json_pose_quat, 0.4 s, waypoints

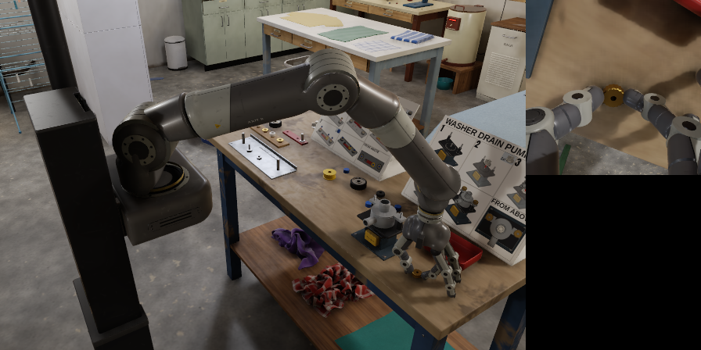R 640 -286 25, 0 0 -100, 45 -89 -1, 20, tips 0 -23 175, 30 95 176, 0 21 178, -30 95 177. Base. Camera -154 -856 866, 43 74 -51, 86 -51 -2
{"arm": {"position": [0.640, -0.286, 0.025], "rotation": [0.003, -0.973, -0.230, 0.001], "gripper": 0.020, "thumb": [0.000, -0.023, 0.175], "index": [0.030, 0.095, 0.176], "middle": [0.000, 0.021, 0.178], "ring": [-0.030, 0.095, 0.177]}, "base": [0.000, 0.000, 0.000]}

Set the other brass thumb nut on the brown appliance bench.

{"arm": {"position": [0.641, -0.285, 0.045], "rotation": [0.003, -0.971, -0.237, 0.001], "gripper": 0.035, "thumb": [0.000, -0.032, 0.176], "index": [0.030, 0.104, 0.172], "middle": [0.000, 0.030, 0.178], "ring": [-0.030, 0.104, 0.173]}}
